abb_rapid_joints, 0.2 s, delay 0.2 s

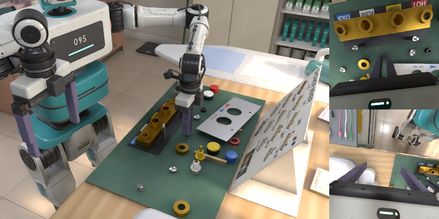R joints 122 60 -92 112 -65 108 -136, 371 -276 269, 0 0 -100, -21 98 0, 128. L joints 90 41 -98 105 88 -82 75, 447 174 35, 0 0 -100, -21 98 0, 14. Torso joints 391. Base. Camera 944 -594 762, -50 65 -57, 79 62 0
T_ROB_R: MoveAbsJ [122.2,59.7,-91.8,111.6,-64.5,108.0,-136.4], vmax, fine, tool0;
T_ROB_R: g_MoveTo 128.0;
T_ROB_L: MoveAbsJ [90.5,41.4,-98.2,104.6,88.4,-82.1,75.2], vmax, fine, tool0;
T_ROB_L: g_MoveTo 14.5;
Set_torso [391.2];
Set_base [0.0,0.0,0.0];

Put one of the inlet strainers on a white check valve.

T_ROB_L: MoveAbsJ [97.1,50.8,-93.3,115.7,95.1,-89.8,76.7], vmax, fine, tool0;
T_ROB_L: g_MoveTo 0.4;
